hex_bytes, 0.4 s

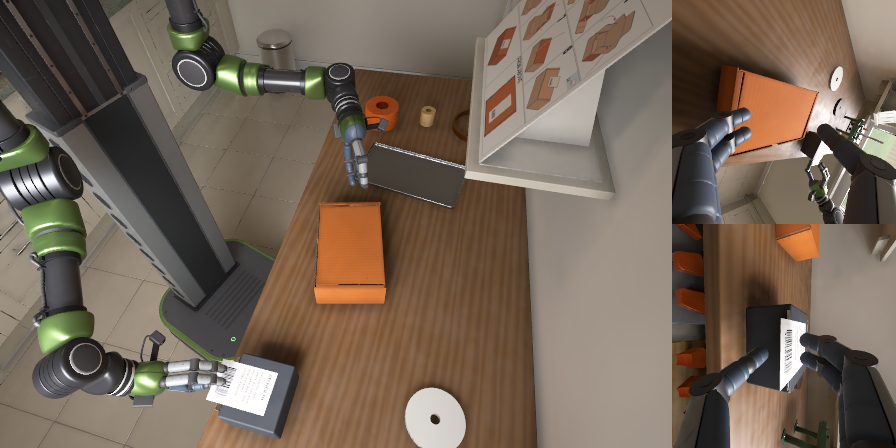R -257 734 194, 92 37 9, 37 -93 1, 35, tips 0 -26 146, 12 26 147, -12 25 147. L 30 634 604, 14 74 -66, 15 -67 -73, 73, tips 0 46 146, 12 -44 146, -12 -44 147. Base. Camera 812, -3 80 60, 100 4 0

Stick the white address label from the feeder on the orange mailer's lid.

808804801800800800D7380086D80880079A80080079A8008008008008008008006C8800800800800800800800800800800800800
